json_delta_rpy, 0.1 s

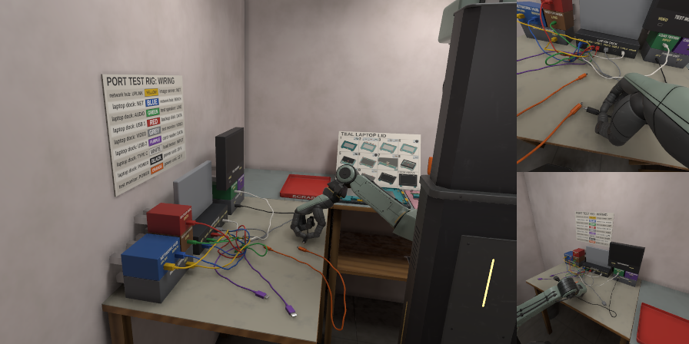R 192 400 12, -42 0 -91, 16 98 -7, 0, tips 22 45 129, 25 64 131, 9 54 76, -13 52 68. Base. Camera -871 313 545, 94 23 -27, 24 -97 1

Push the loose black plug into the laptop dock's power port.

{"arm": {"position": {"x": 8.6, "y": -0.6, "z": 1.8}}}
